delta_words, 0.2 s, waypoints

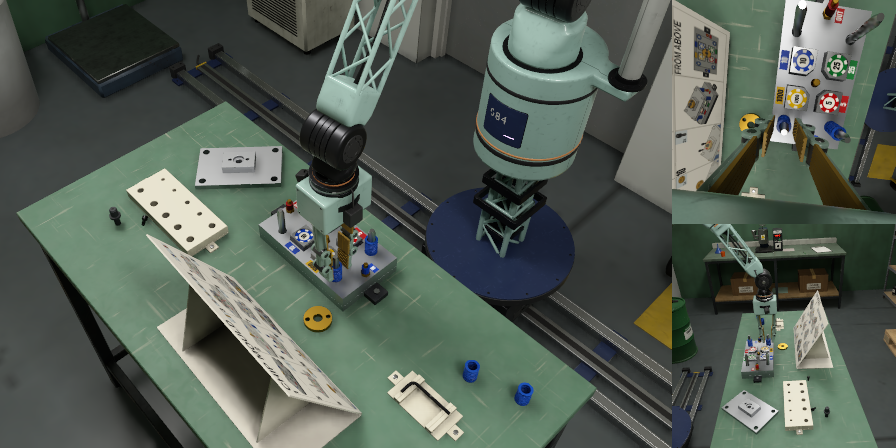R -15 1105 873, 0 100 0, 74 0 67, 38. Base. Camera 1198, -1 75 66, 100 1 0

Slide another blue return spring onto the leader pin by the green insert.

R up 29 B500500500
